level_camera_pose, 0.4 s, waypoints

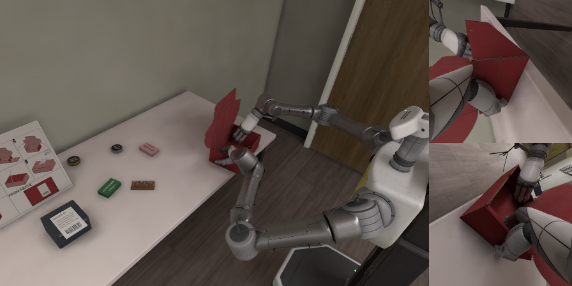R 225 942 1240, -28 91 30, -54 11 -83, 26, tips 16 33 133, 24 76 135, 6 75 135, -12 71 131. L 99 941 1044, -73 64 26, -40 -9 -91, 4, tips 17 -41 132, 24 -60 135, 6 -61 135, -12 -60 130. Base. Camera 1748, 6 62 78, 100 -9 0
R556735560472591530446511417026t500500500i500500500m500500500r500500500 L525735511427564526460491409004t500500500i500500500m500500500r500500500 B500500500

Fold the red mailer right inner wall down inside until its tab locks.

R556736561473591531446512417011t500513496i500490498m500494499r500497499 L524740510423558526461490408000t504465481i497523489m500512494r500504498
